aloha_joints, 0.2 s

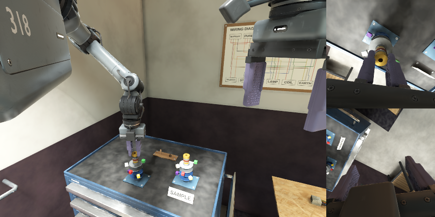R joints 147 6 -138 122 -30 31 -162, 387 -64 455, 0 0 -100, 0 -100 0, 94. L joints 23 82 -72 124 -50 -31 7, 216 382 139, 0 0 -100, 93 -37 0, 24. Torso joints 770. Base. Camera 149 -244 542, 28 90 -33, 95 -31 -3
[0.400, 1.439, -1.259, 2.156, -0.867, -0.540, 0.115, 0.26, 2.564, 0.097, -2.417, 2.128, -0.518, 0.548, -2.824, 1.00, 0.770, 0.000, 0.000, 0.000]

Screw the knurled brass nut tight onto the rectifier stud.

[0.404, 1.434, -1.265, 2.156, -0.867, -0.546, -0.336, 0.00, 2.565, 0.098, -2.417, 2.129, -0.518, 0.548, -2.825, 1.00, 0.770, 0.000, 0.000, 0.000]
